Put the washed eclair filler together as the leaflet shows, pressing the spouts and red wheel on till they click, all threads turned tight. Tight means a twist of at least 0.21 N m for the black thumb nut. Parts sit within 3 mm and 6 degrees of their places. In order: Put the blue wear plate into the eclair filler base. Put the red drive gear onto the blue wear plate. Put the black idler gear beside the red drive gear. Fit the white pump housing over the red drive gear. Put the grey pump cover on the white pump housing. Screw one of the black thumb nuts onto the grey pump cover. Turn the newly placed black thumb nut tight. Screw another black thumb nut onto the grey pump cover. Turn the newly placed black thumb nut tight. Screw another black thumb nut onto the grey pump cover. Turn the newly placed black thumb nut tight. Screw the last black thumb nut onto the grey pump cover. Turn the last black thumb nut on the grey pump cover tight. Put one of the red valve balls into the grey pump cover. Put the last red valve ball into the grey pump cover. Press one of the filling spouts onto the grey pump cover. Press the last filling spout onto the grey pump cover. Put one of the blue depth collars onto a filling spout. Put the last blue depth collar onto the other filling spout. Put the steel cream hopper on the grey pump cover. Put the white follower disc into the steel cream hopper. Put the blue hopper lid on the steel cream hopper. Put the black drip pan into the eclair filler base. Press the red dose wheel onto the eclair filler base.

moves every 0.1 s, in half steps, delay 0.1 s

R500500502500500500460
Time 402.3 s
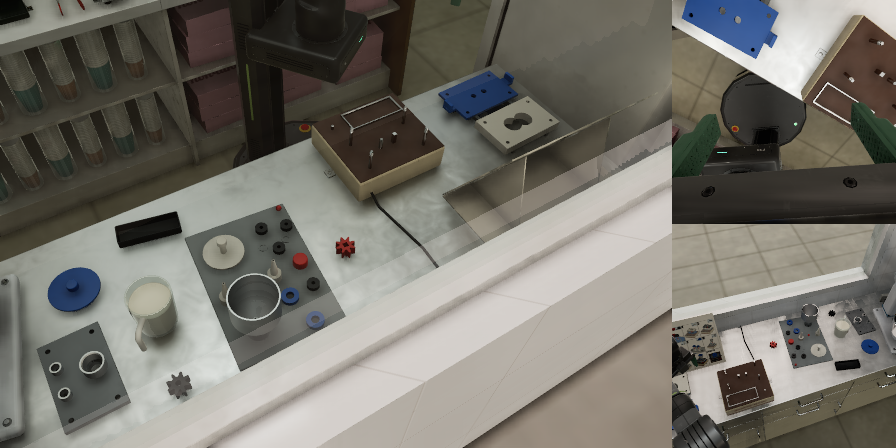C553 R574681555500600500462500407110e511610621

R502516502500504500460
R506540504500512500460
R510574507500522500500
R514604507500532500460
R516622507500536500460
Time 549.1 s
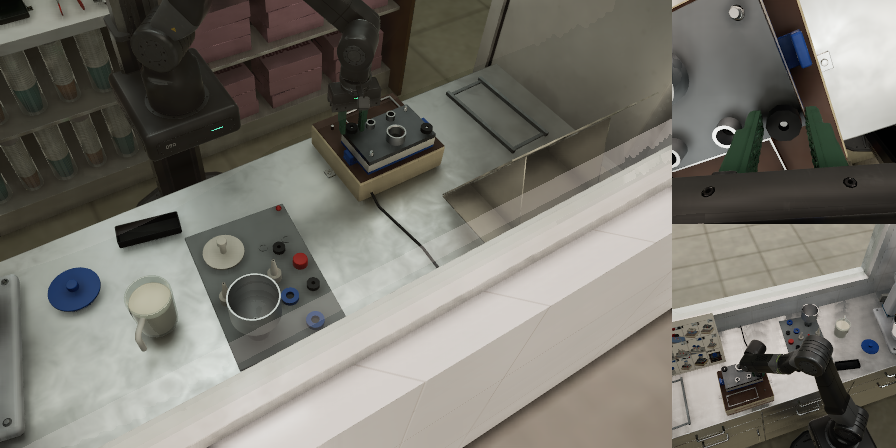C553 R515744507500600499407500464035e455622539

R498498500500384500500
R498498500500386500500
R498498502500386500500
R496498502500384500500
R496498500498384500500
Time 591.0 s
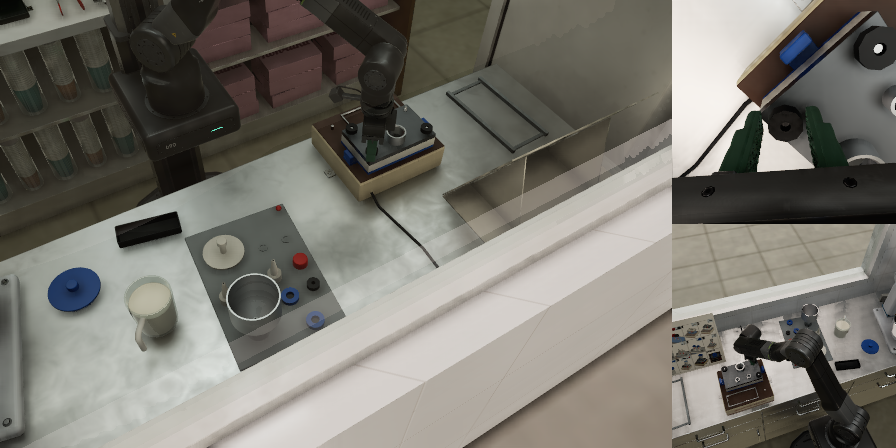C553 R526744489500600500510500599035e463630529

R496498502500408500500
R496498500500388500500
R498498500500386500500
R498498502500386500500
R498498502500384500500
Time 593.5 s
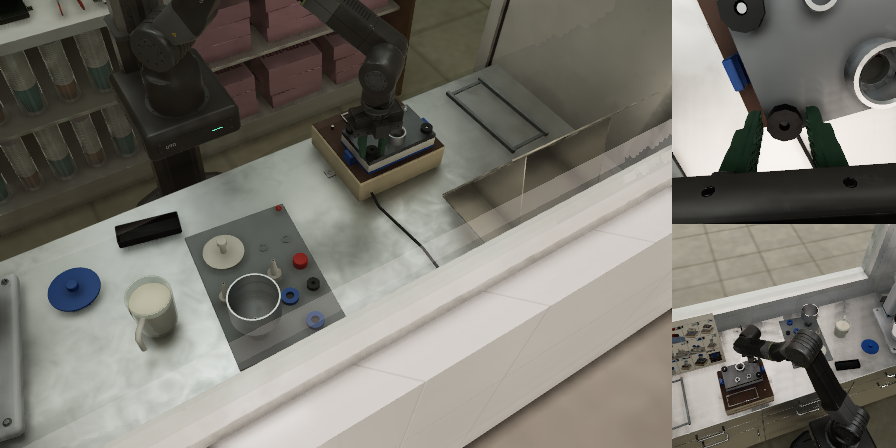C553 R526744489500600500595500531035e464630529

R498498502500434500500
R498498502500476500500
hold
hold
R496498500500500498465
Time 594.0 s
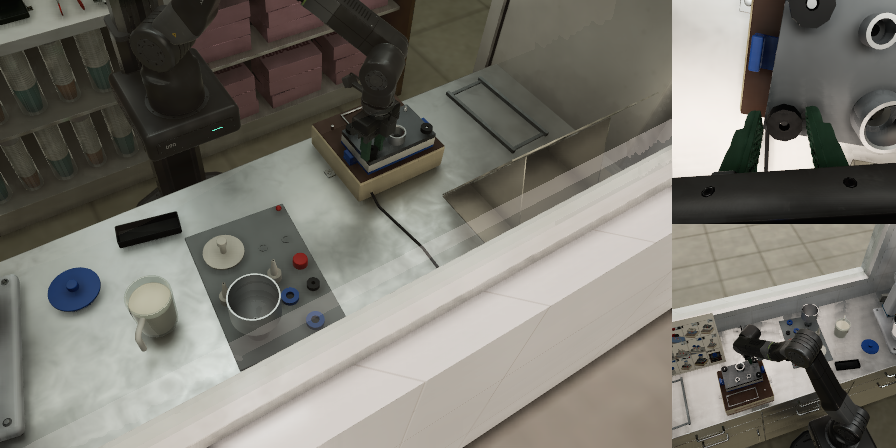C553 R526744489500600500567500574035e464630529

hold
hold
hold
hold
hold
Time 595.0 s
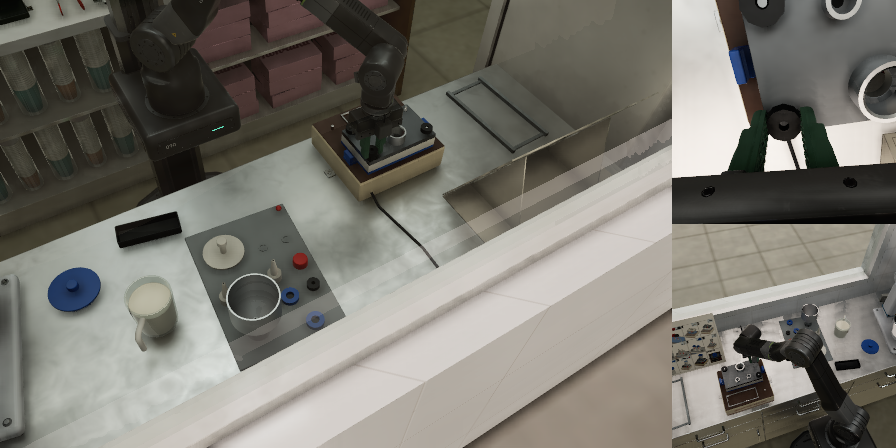C553 R526744489501600500593499536026e463630529

R496498502502616500500
R498498500502614500500
R498498500502614500500
R498498500502616500500
R498498500502616500500
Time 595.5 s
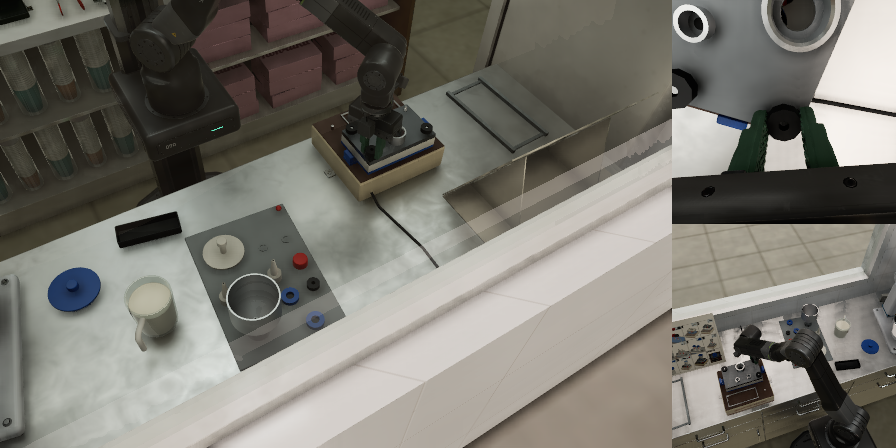C553 R526744489501600500576499435026e463630529

R498498500502616500500
R498498500502616498500
R498498500502616498500
R498498500502614498500
R498498500502614498500
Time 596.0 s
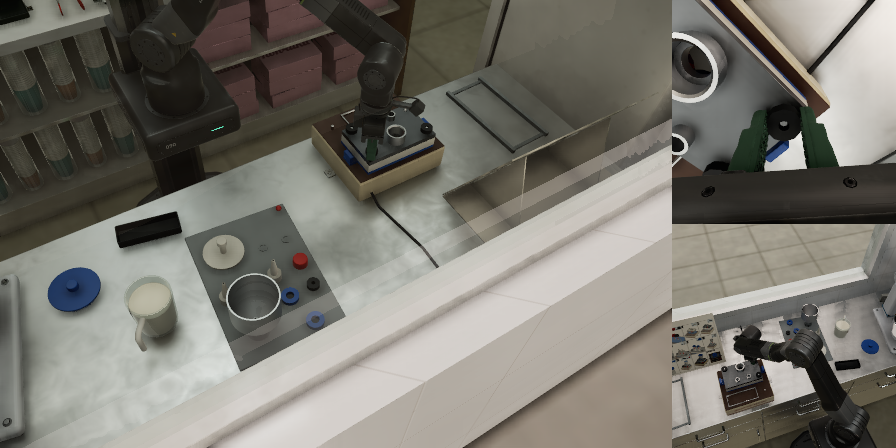C553 R526744489501600499477500403026e463630529

R498498498502616498500
R498498498502616498500
R498498498502616498500
R498498498500616498500
R498498498500616498500
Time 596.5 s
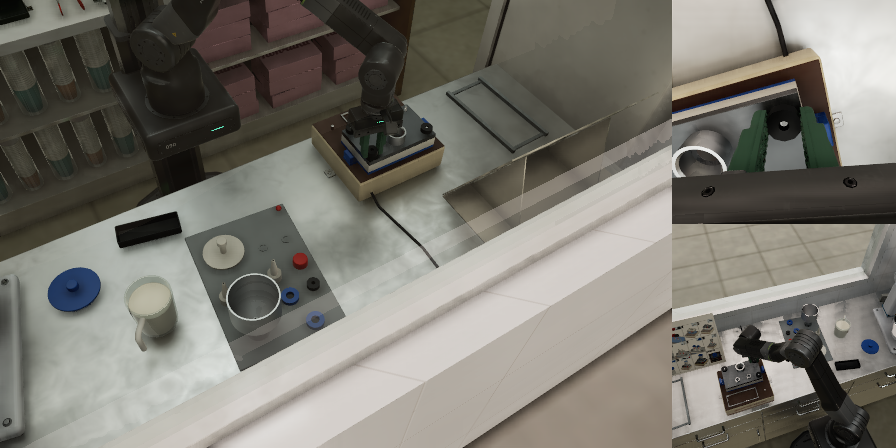C553 R526744489500600499403500476026e464630529

R496498498500614498500
R496498498500614498500
R496498498500616498500
R496498498500616498500
R496498498500616498500
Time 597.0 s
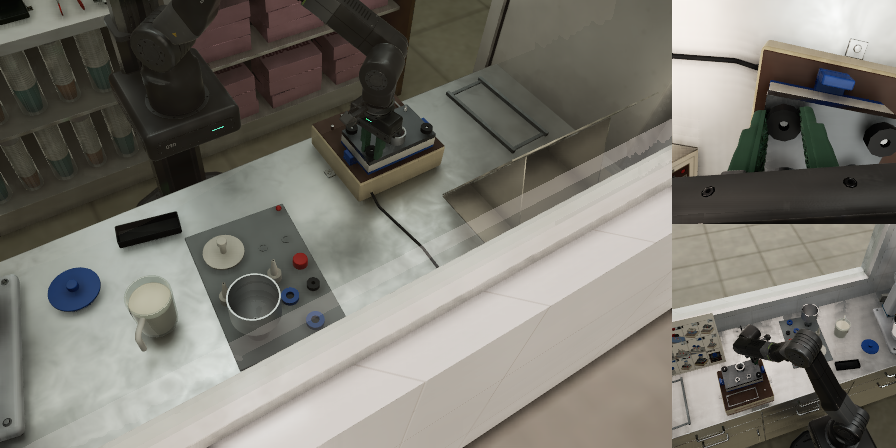C553 R526744489500600500433500574026e464630529

R496498500500616500500
R496498500500608500500
R496498500500566500500
R496498500500524500500
hold
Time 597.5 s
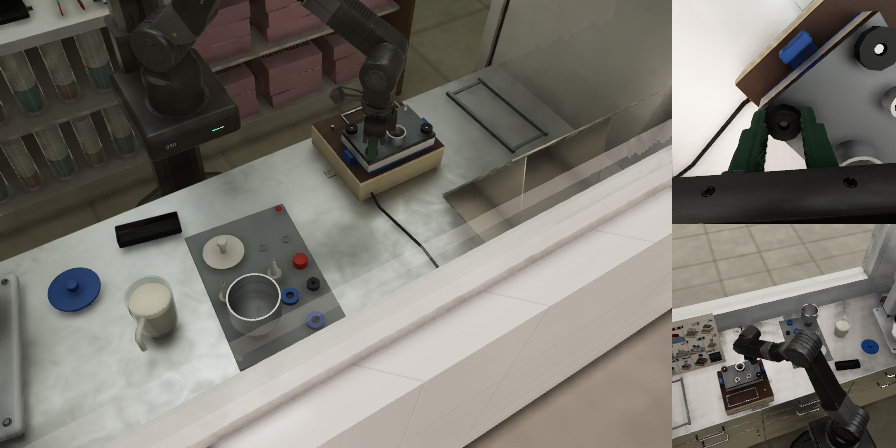C553 R526744489500600500511500599026e464630529

hold
R496498500500498500510
R496498500500498500509
hold
R496498500
R498498500500492500500
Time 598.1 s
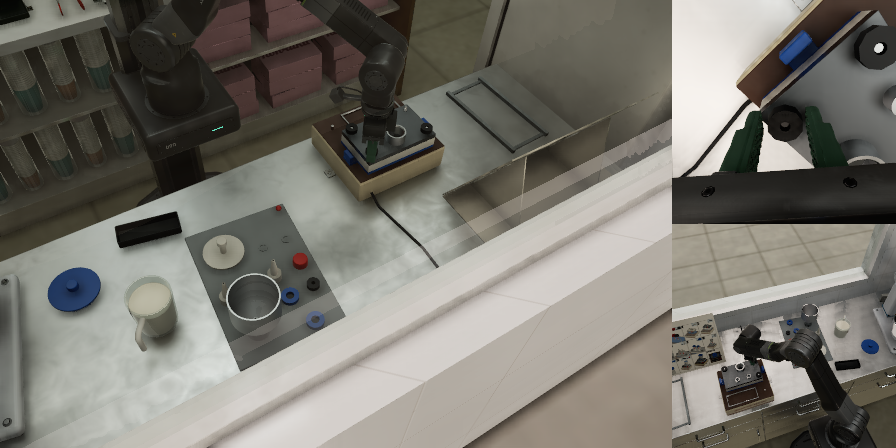C553 R526744489500600500511500599035e464630529

R498498500500452500500
R498498502500408500500
R496498502500388498500
R496498500500386498500
R496498500498386500500
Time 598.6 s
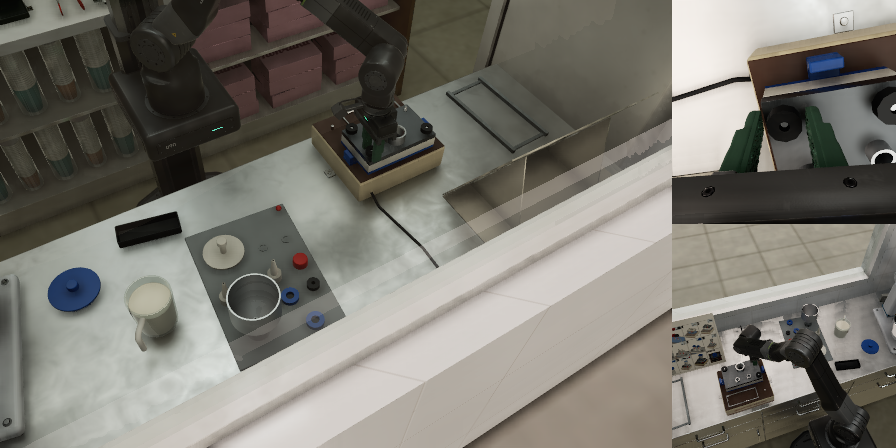C553 R526744489500600500456500590035e464630529

R498498500498384500500
R498498502500384500500
R498496500500386500500
R498498500500386500500
R498498500500384500500
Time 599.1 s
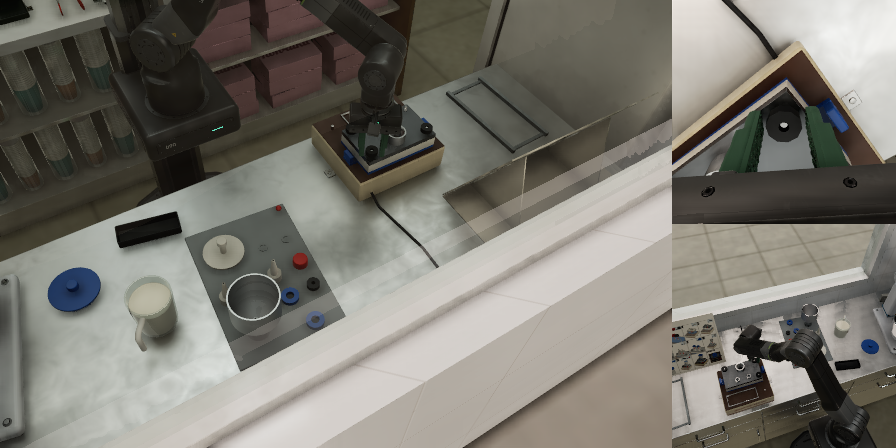C553 R526744489501600500400501492035e463630529

R496498502500384500500
R496498502498384500500
R496498500498386500500
R498498500500386500500
R498498502500384500500
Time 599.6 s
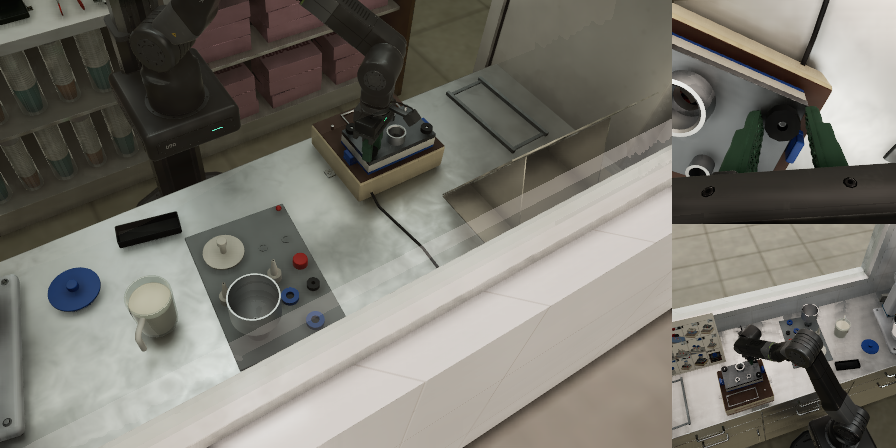C553 R526744489501600500451500413035e463630529

R498498502500384500500
R496496502498386500500
R496498500498386500500
R498498500498384500500
R498498500500384500500
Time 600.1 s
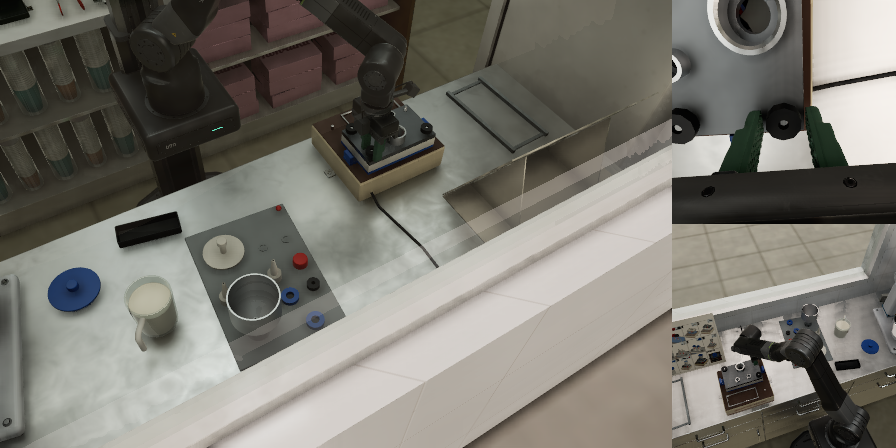C553 R526744489501600500563500423035e463630529

R496498502500386500500
R496498500498386500500
R498496500498384500500
R498496502500384500500
R496498502500386500500
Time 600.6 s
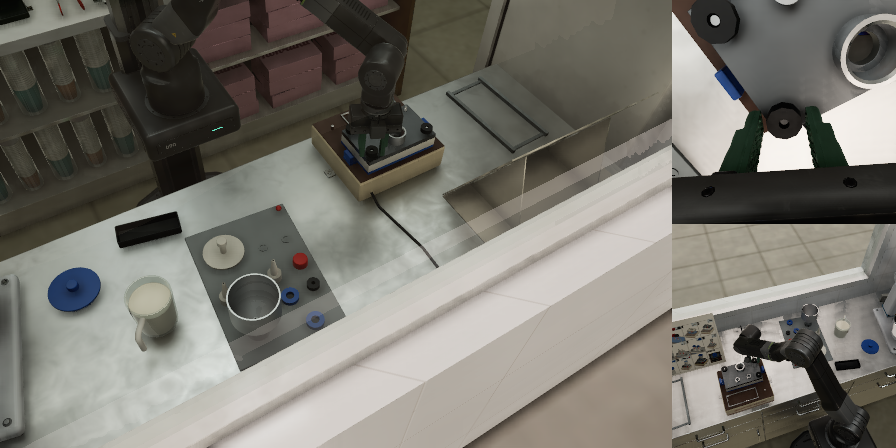C553 R526744489500600500598500520035e463630529

R496498500500394500500
R498498500500432498500
hold
hold
R496498502500500500500
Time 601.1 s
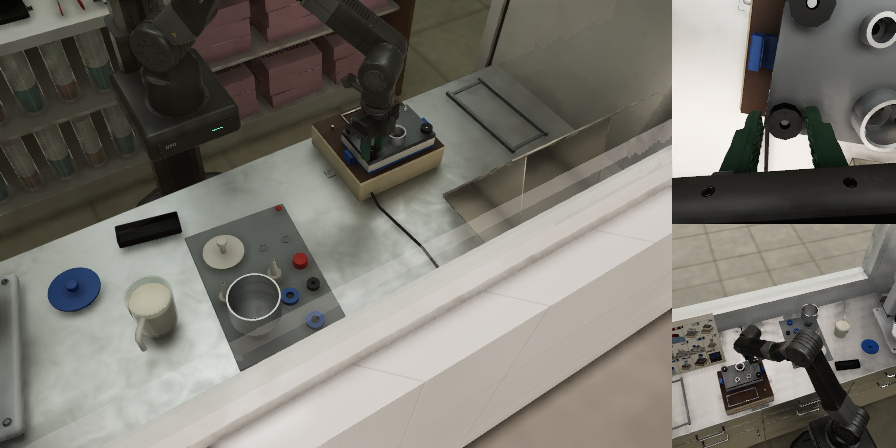C553 R526744489501600500567499574035e463630529

hold
R498498500500500500465
hold
hold
hold
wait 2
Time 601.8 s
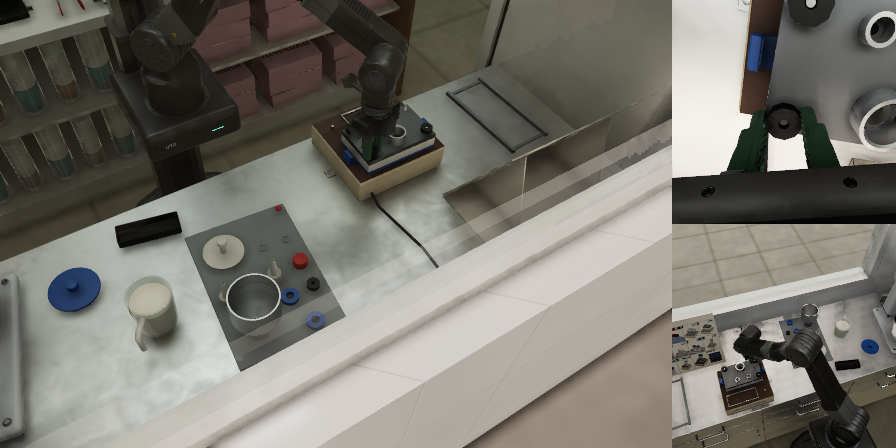C553 R526744489501600501567499574027e463630529

R496498500498508500500
R496498500498548500500
R496498500500592500500
R496498500500612500500
R496498500500614500500
R496498502500614500500
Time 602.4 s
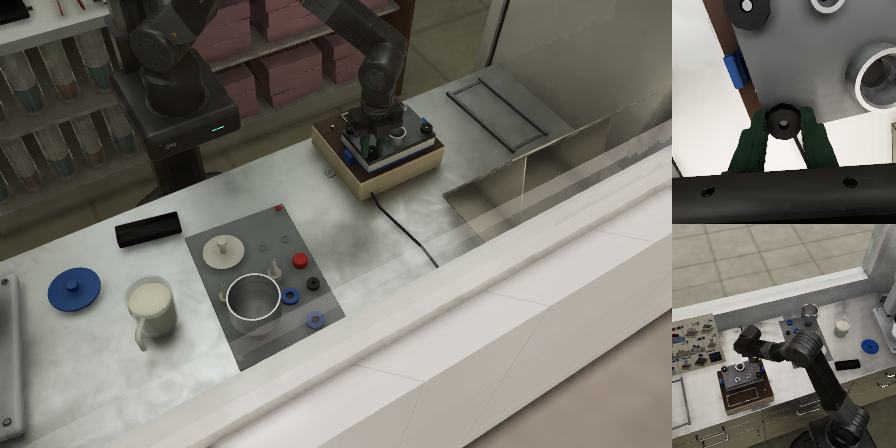C553 R526744489501600500597500526026e463630529

R496498502500616500500
R496498502500616498500
R496498502500616498500
R496498502500616498500
R498498502500614500500
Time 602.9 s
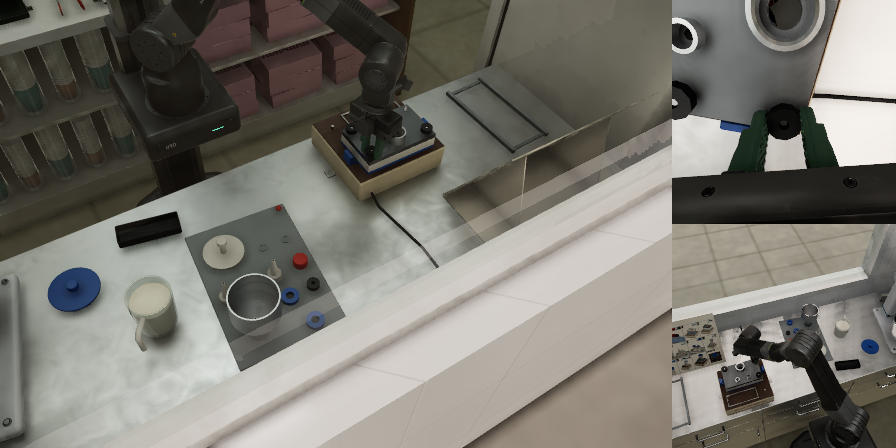C553 R526744489500600499567499426026e463630529

R498498502498614500500
R498498500498616500500
R498498500498616500500
R498498500498614498500
R498498500498614498500
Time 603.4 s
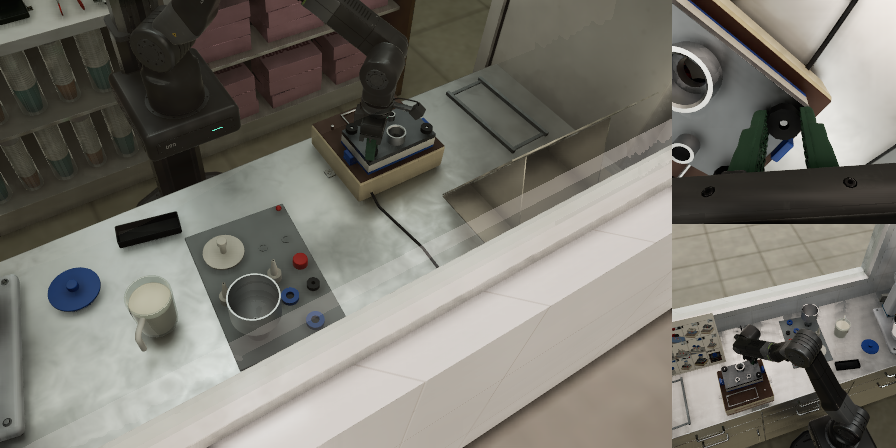C553 R526744489499600500466499406026e464630529

R498498500498616500500
R498498500498616500500
R498498500498616500500
R498498500498616500500
R498498498498614500500
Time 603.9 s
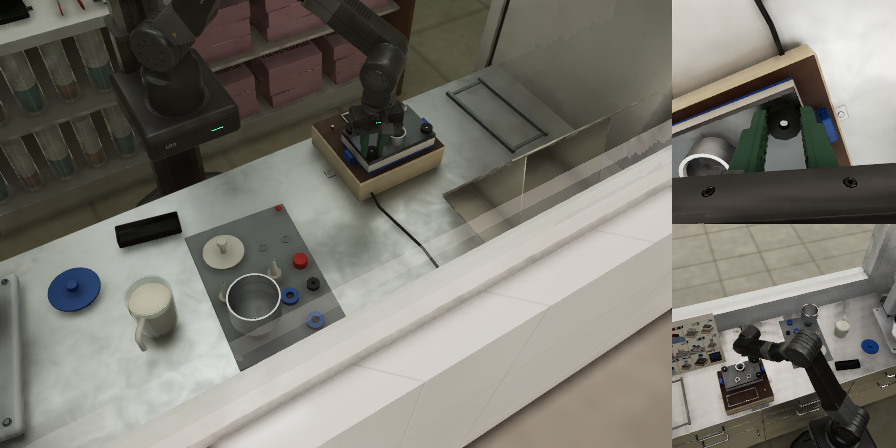C553 R526744489499600500401499486026e464630529

R498498498498614500500
R498498498498616500500
R498498498498616500500
R496498498500616500500
R496498498500614500500
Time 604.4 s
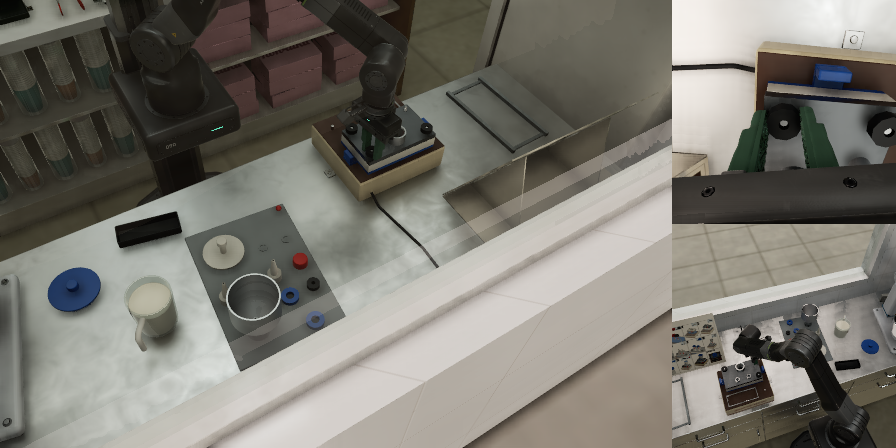C553 R526744489500600501442499581026e464630529

R496498498498606500500
R496498500498568500500
hold
hold
R496498500500500500500
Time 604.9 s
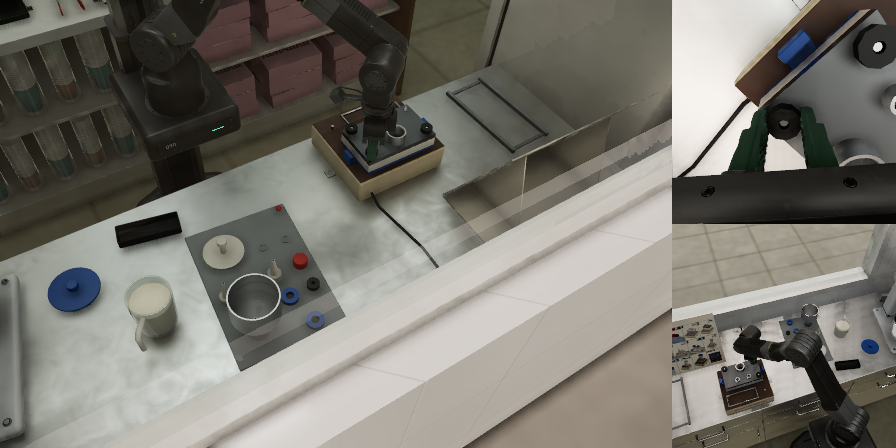C553 R526744489500600501511499599026e464630529

hold
hold
R496498498498500500510
R496498498498500500509
hold
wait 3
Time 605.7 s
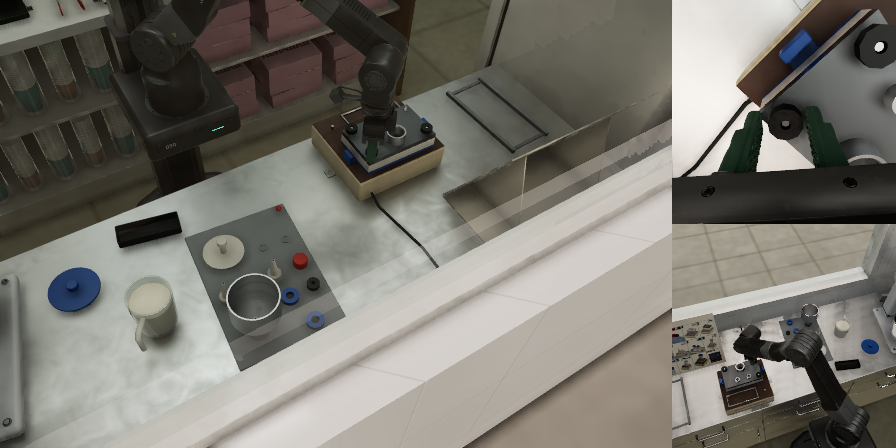C553 R526744489500600500512500599035e464630529

R498498502500490500500
R498498502500450500500
R498498502500408500500
R498498502500388500500
R498498502500384500500
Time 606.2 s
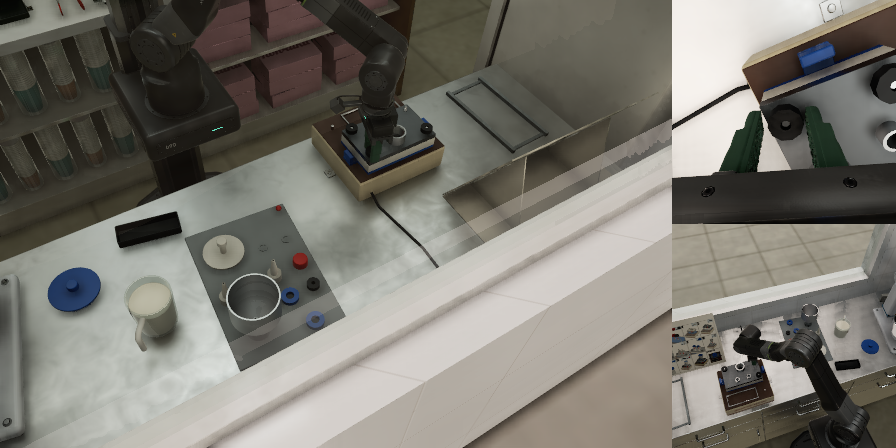C553 R526744489500600500465500594035e464630529

R496498502500384500500
R496498502500384500500
R498498500500384500500
R498498500500384500500
R496498500500384500500
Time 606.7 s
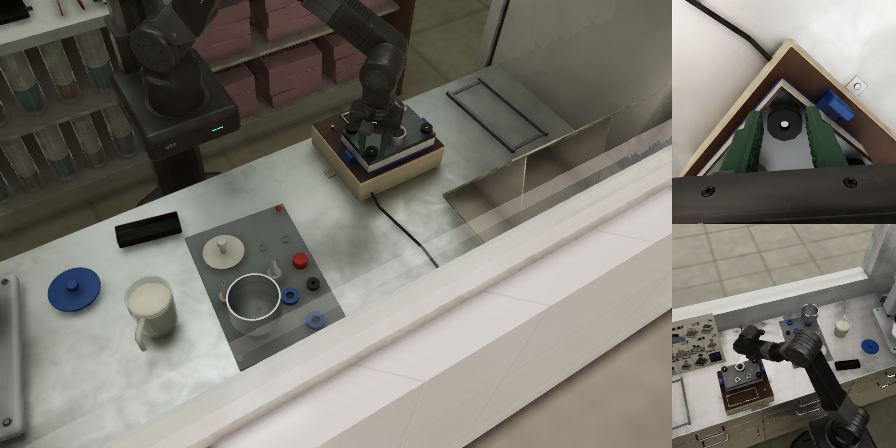C553 R526744489500600500401500512035e464630529

R496498502500382500500
R496498502500382500500
R498498502500384500500
R498498500500384500500
R496498500500384500500
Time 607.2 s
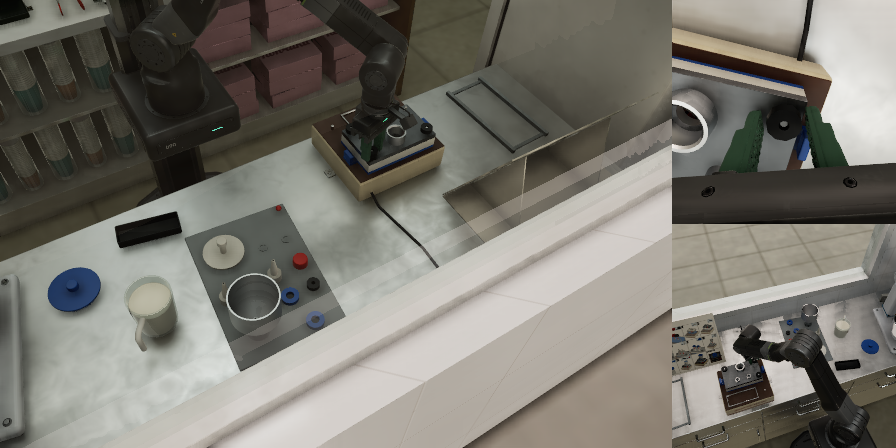C553 R526744489500600500445500417035e464630529

R496498500500384500500
R498498500500384500500
R498498500500384500500
R496498502500384500500
R496498502500384500500
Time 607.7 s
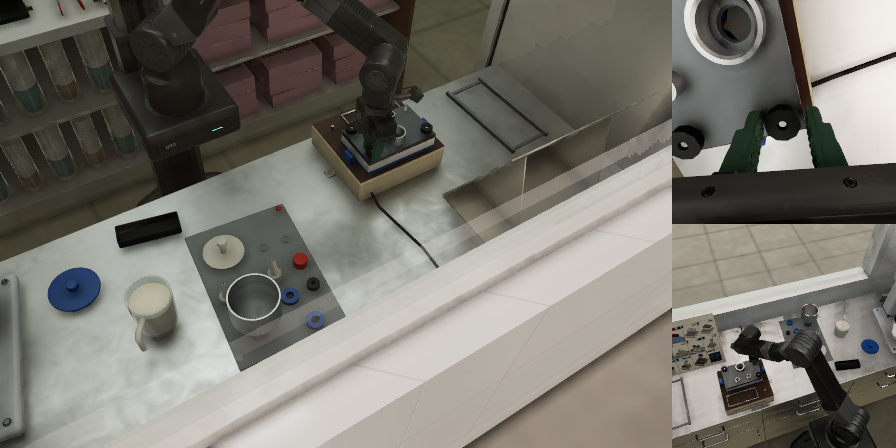C553 R526744489500600500539500408035e464630529

R498498500500392500500
R498498500498432500500
R496498500498476500500
R496498502500496500500
hold
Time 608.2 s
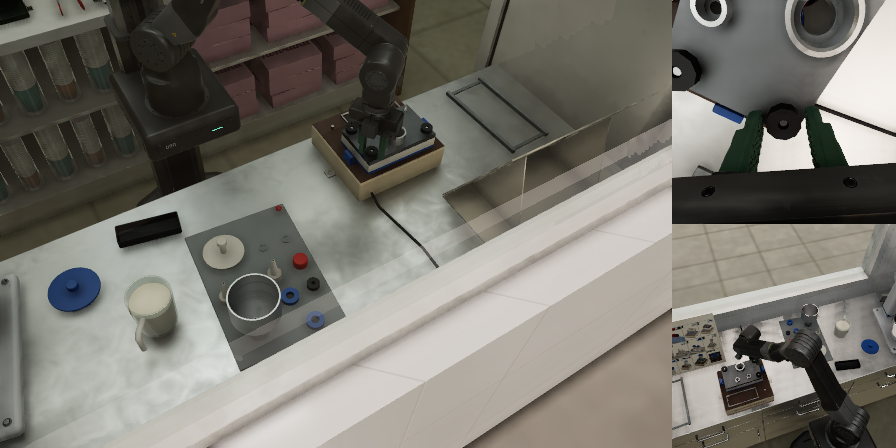C553 R526744489500600499591500459035e464630529

hold
R498498500500500500465
hold
hold
hold
R498498500500508498500
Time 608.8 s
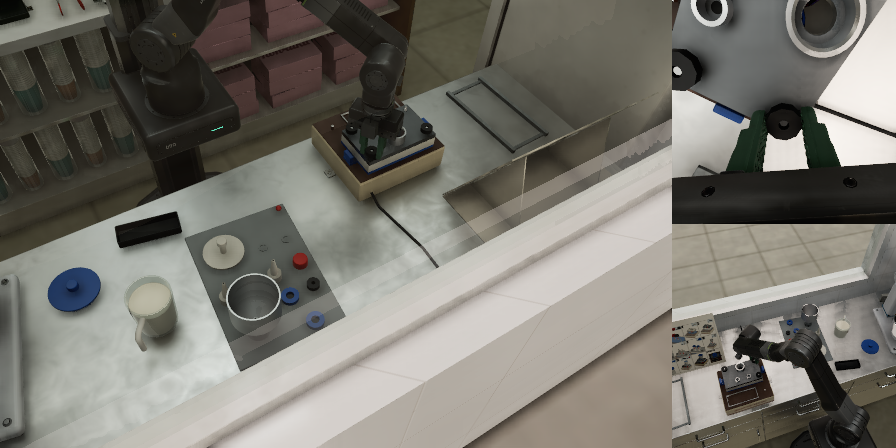C553 R526745489499600500591501459028e464630529

R498498500500548498500
R498498500500592498500
R498498500500612500500
R498498500500614500500
R500498500500614500500
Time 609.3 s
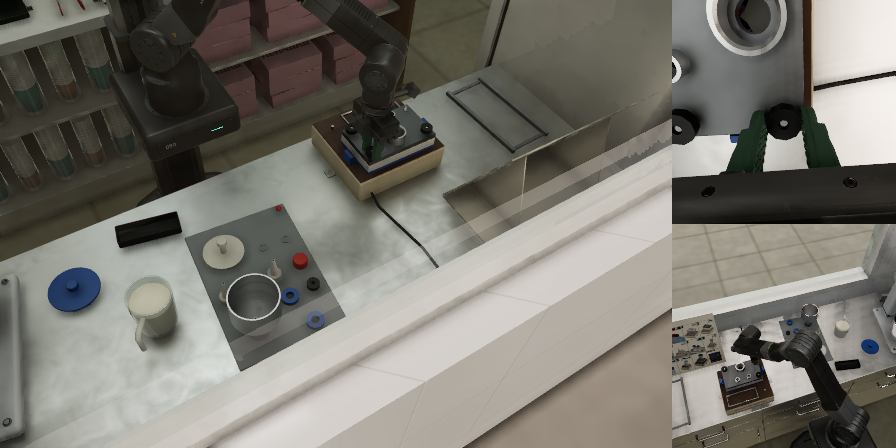C553 R526745489500600500545500411028e464630529

R500498500500614500500
R500498500500614500500
R500498500500614498500
R500498500500614498500
R500498498500614500500
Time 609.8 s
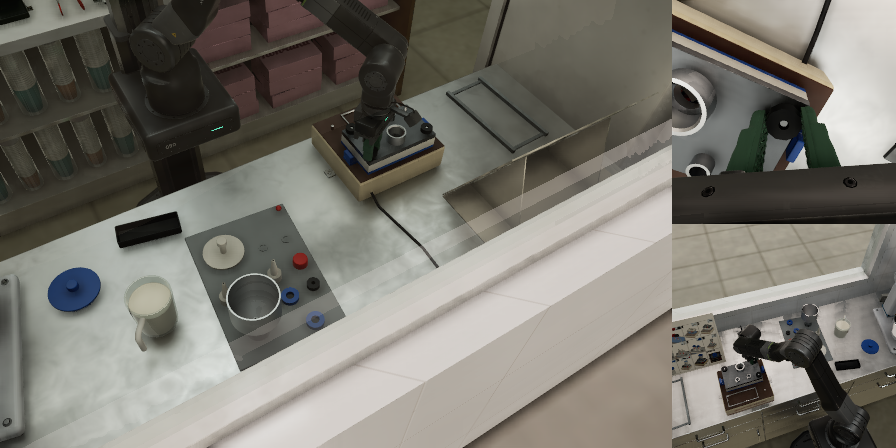C553 R526745489500600501443500418028e464630529

R500498498500614500500
R500498498500614498500
R500498498500614498500
R498498498500610498500
R498498498500592500500
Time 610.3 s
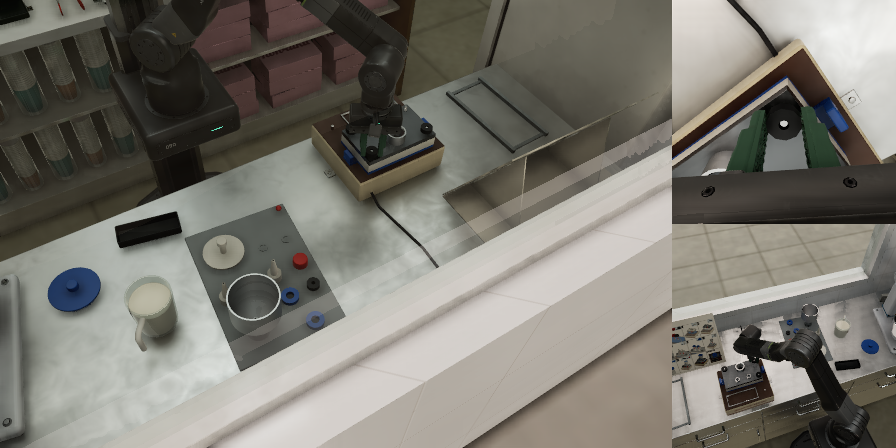C553 R526745489500600501401500511028e464630529

R498498498500572500500
R498498498500560500500
R498498498500558500500
R498498498500558500500
R498498498500556500500
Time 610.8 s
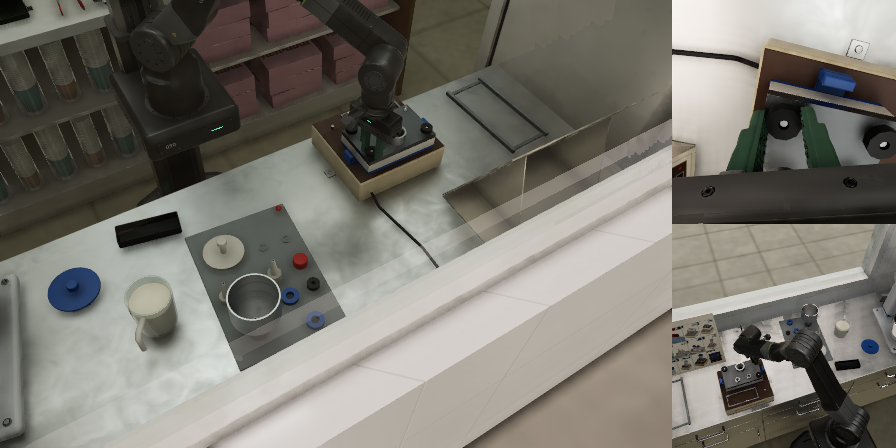C553 R526745489501600501427500569028e464630529

R498498498500536500500
hold
hold
R498498498498502498511
hold
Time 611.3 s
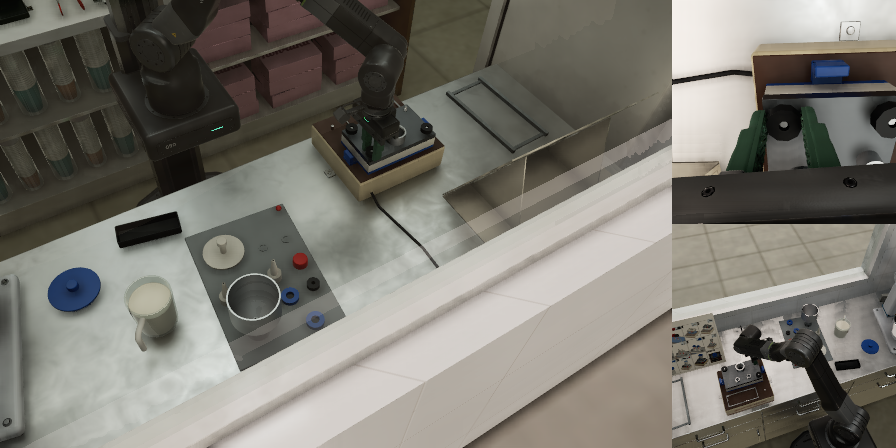C553 R526745489501600501443500582028e464630529

hold
hold
hold
hold
R496494502
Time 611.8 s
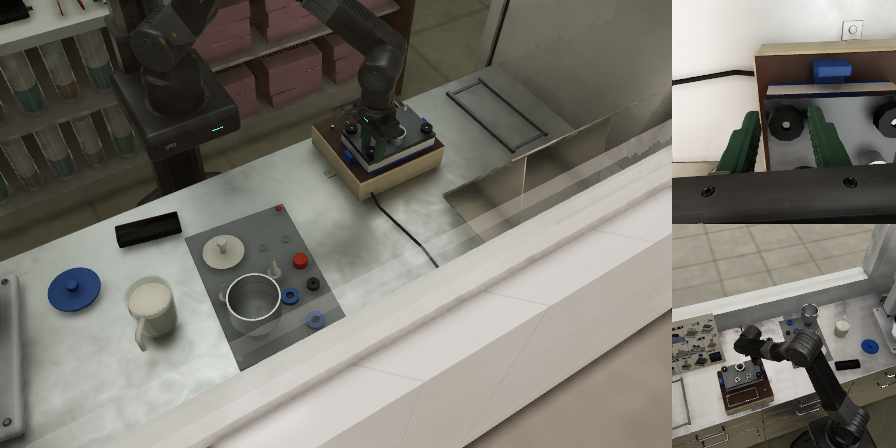C553 R526745489501600500444501583039e464630529

R498472502
R496450498500498500500
R487446481500496500500
R479456458500494500500
R465476425500490500500
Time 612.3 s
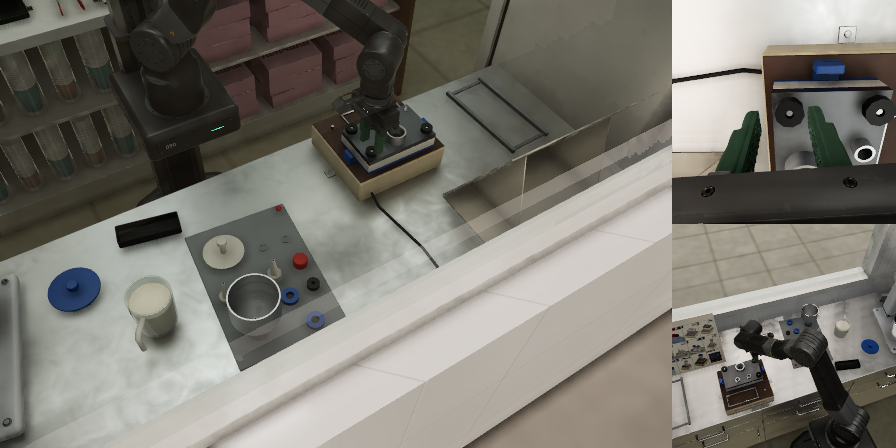C553 R525736486501600500442501582039e460627530

R453494396500486500500
R447510382500484500500
R445520382500482500500
R446526384500482502500
R446530384498484502500
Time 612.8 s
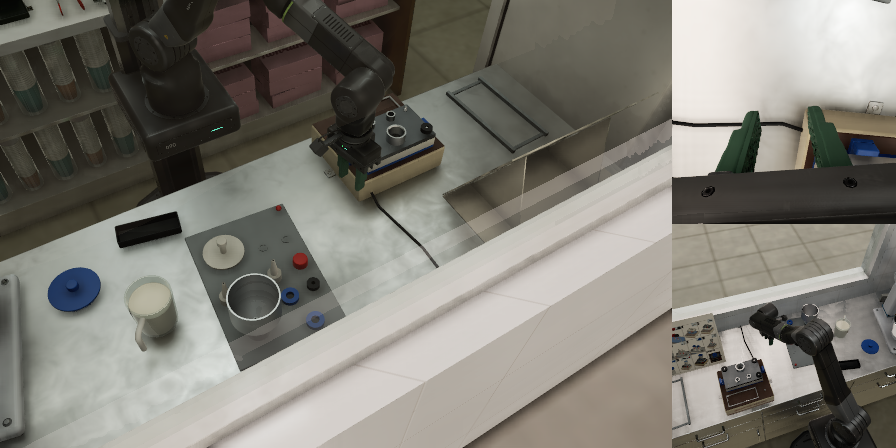C553 R512737457501600501431500572039e457630516

R446534386498484500500
R448538388498484500500
R450546390498484500500
R453552398498486500500
R464550423500490500500
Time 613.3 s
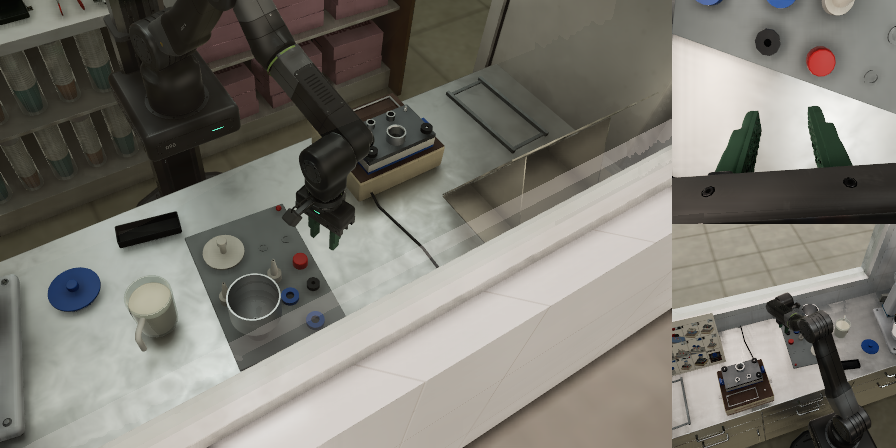C553 R499748426501600500421500561039e457641496

R478544450500492500500
R490526477498496500500
hold
hold
hold
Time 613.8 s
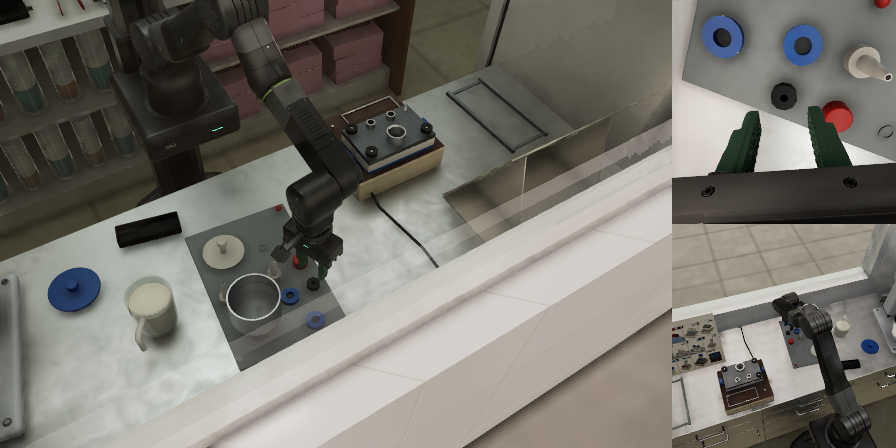C553 R495756416501600500418500557039e457649486

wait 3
R500498502
hold
hold
R500500502
hold
R500508502
R498524502
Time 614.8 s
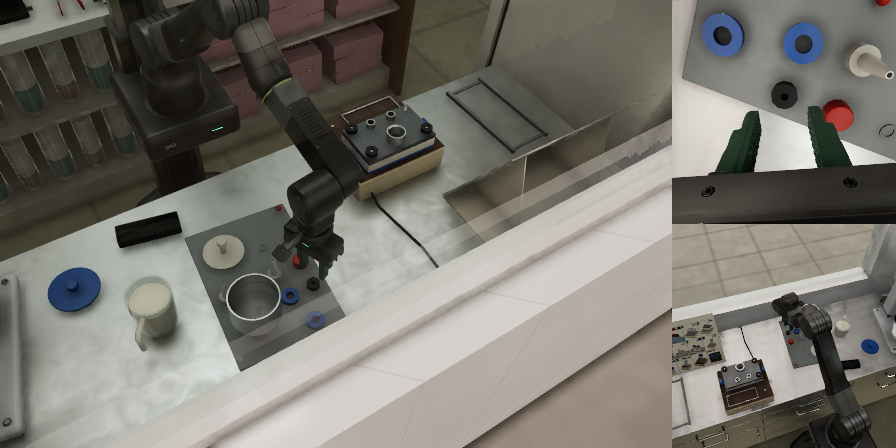C553 R495756416500600500418500557039e457649487

R498542502
R500554502
R500554502
R498540502
R498522502
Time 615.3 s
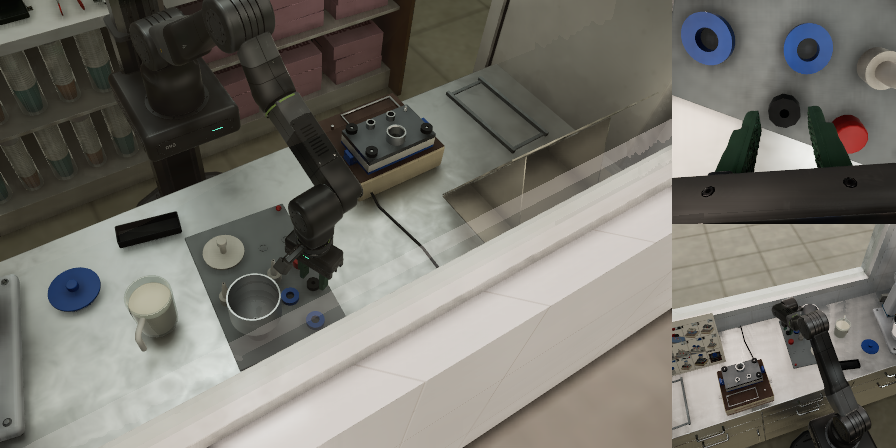C553 R495768417500600500418500557039e460655483

R498508502
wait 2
R498498500500500500461
hold
R500498502
hold
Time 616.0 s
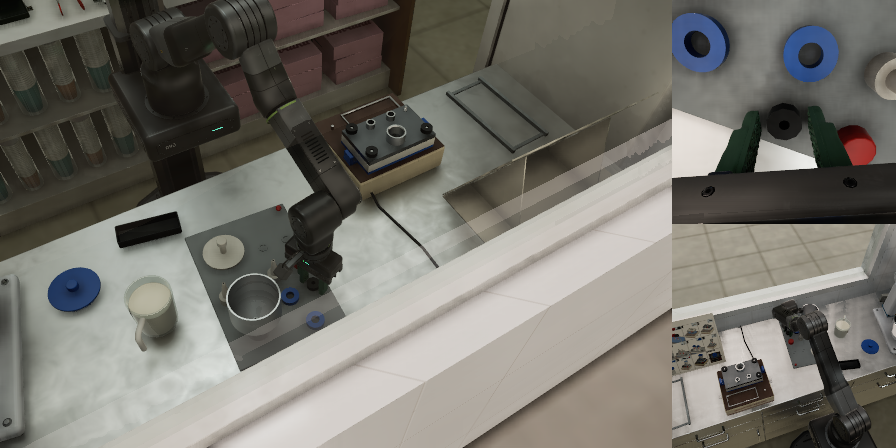C553 R495771416500600500418500557039e460657483

hold
hold
R498494502
R498472502
R502446506500496500500
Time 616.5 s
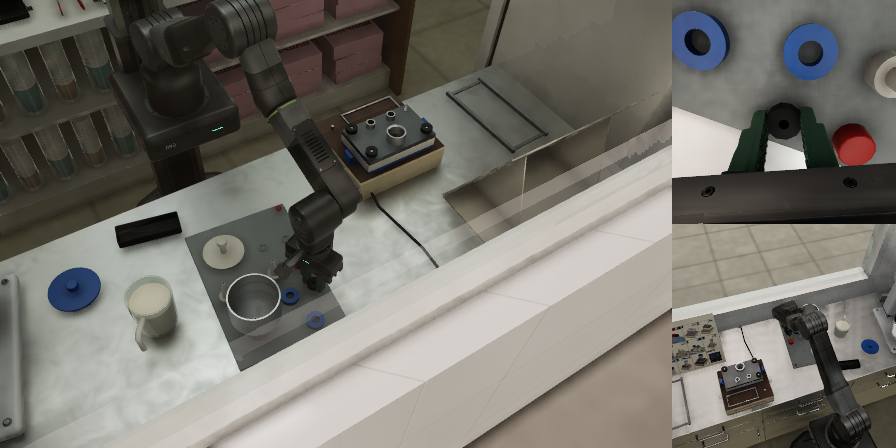C553 R495770417500600500418500557026e460656483

R512418527500478500500
R524404554500458500500
R534408579500440500500
R543424595500428502500
R547438602500422502500
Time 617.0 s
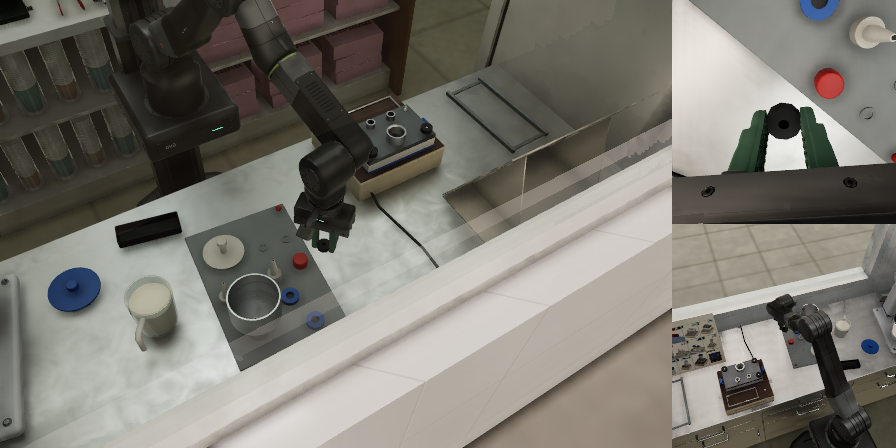C553 R501748430500600500403500525026e457643494

R549448604502420500500
R547458604502418500500
R547464602502418500500
R547468604502420500500
R547472604502420500500
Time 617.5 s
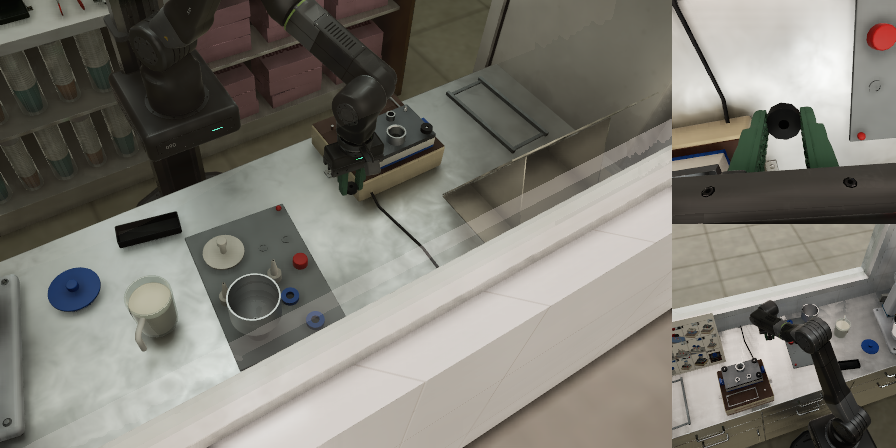C553 R515736458500600500413500450026e458632513

R547474604500420500500
R547478602500420500500
R547482602502420500500
R547486602502420500500
R547490604502418498500
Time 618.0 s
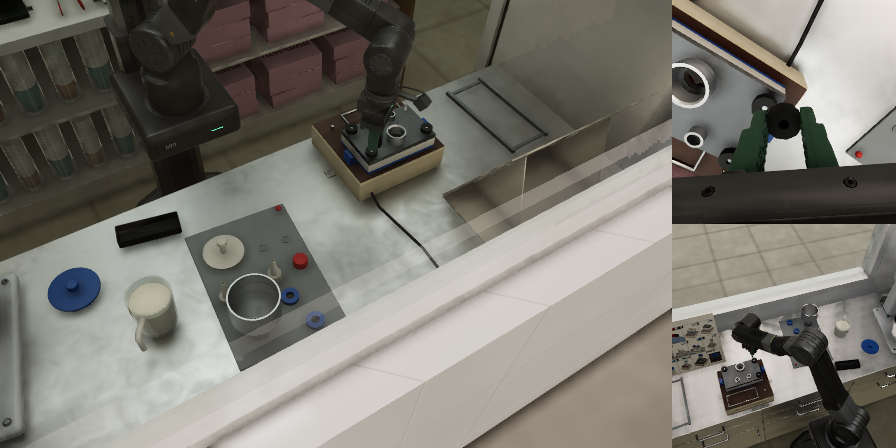C553 R528730486499600500472500404026e460628528

R545492604502418498500
R545498602500420500500
R545504602500420500500
R545516602502420500500
R541526595502426500500
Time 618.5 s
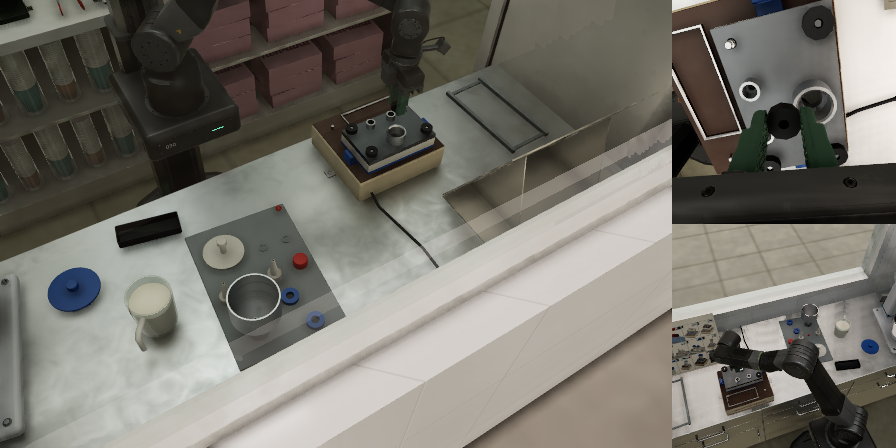C553 R541730514499600500547500412026e464628541

R531540572500444498500
R519544545500464498500
R507528519502482498500
R500510504
R498500500
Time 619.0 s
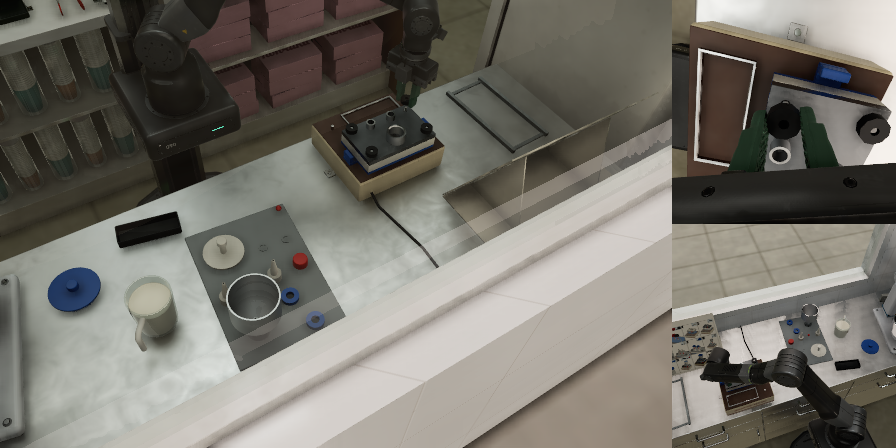C553 R548739528499600500577501436026e471633548

hold
hold
R498500500
R498504500
R498508500
